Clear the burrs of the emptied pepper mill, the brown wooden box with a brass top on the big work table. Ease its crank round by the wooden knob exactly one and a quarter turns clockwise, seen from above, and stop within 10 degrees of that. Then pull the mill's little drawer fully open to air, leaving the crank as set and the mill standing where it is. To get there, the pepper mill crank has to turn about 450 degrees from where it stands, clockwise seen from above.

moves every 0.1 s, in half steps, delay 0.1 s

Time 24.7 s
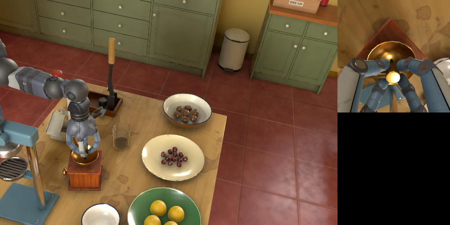C539 R452729473507600497508497400021t500479647i517500647m500516647r482500647e385671497

R502496501t500521489i475500484m500476484r526500483
R503490499t500521488i473499482m500474482r528500481
R503486499t500523486i470499479m500471479r531499478
R503482499t500525484i468499476m500468476r534499475
Rm500469477
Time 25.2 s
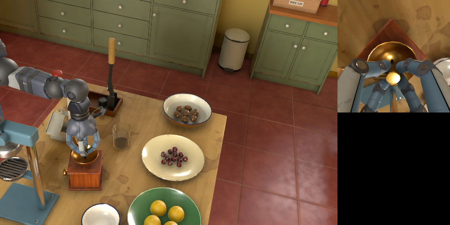C539 R452728473506600497508497400016t500482646i515501645m500514645r484501646e385671497

Ri469499477
R500490500
hold
hold
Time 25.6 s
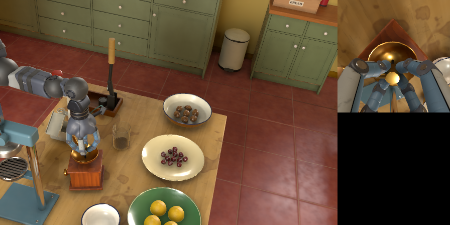C539 R452727473507600497508497400015t500482646i515501645m500514644r484501646e385671497

hold
hold
R503494499
R504494499
